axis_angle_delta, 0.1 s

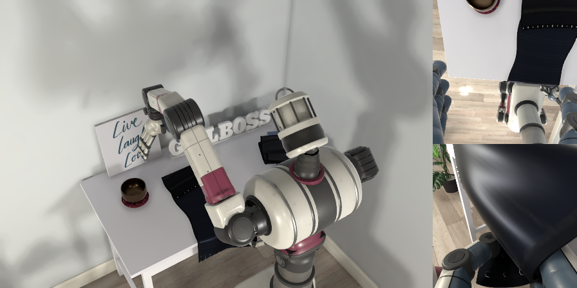R 364 -25 673, 57 75 -33, 82 -56 13, 0, tips 0 -5 145, 23 -8 142, 0 11 149, -23 -9 141. L 598 221 1153, 0 0 -100, 0 -100 0, 126, tips 0 76 145, 23 -74 147, 0 -74 147, -23 -74 147. Camera -673 724 2370, 64 -38 -67, -52 -85 -2

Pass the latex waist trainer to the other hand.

right position: -1.9 0.3 3.7; rotation: 0.58 0.76 -0.29 8.6; thumb: 0.0 2.3 -1.4; index: 0.0 -0.3 -0.2; middle: 0.0 -2.1 -0.9; ring: 0.0 -0.1 0.0
left position: 0.0 0.0 0.0
